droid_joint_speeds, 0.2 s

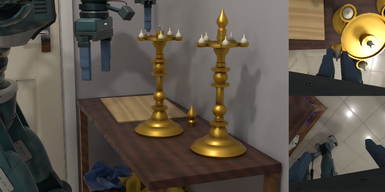R joints 97 95 -90 129 -86 95 -127, 301 -389 1020, 1 0 -100, -33 -94 -1, 110. L joints 101 39 -89 100 101 -97 62, 458 154 1081, 0 -1 -100, 0 -100 1, 17. Torso joints 424. Base. Camera 341 -1462 1199, 6 97 -22, 100 -7 0

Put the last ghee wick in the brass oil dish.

[0.00, 0.00, 0.00, 0.00, 0.00, 0.00, 0.00, 0.00, -0.05, 0.01, -0.02, 0.01, -0.04, 0.04, -0.01, 0.88, 0.000, 0.000, 0.000, 0.00]
